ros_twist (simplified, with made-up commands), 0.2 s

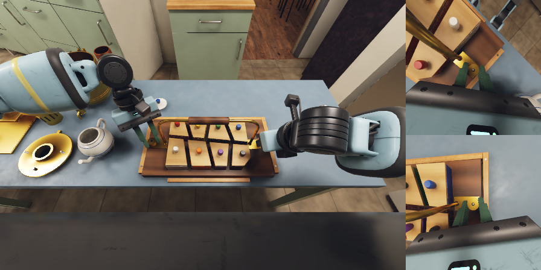R 441 -188 783, 40 8 -91, 18 -98 0, 23. L 445 157 785, -36 -20 -91, -50 87 0, 24. Base. Head 0 58. Camera 212 0 1199, 52 0 -85, 0 -100 0

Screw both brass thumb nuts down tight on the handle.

right_twist: {linear: {x: 0.000, y: 0.003, z: 0.000}, angular: {x: 0.00, y: 0.01, z: -0.65}}
right_gripper: {position: 0.000}
left_twist: {linear: {x: 0.000, y: -0.004, z: 0.000}, angular: {x: 0.01, y: 0.01, z: -1.60}}
left_gripper: {position: 0.000}
cmd_vel: {linear: {x: 0.000, y: 0.000}, angular: {z: 0.00}}
head: {pan: 0.00, tilt: 0.00}
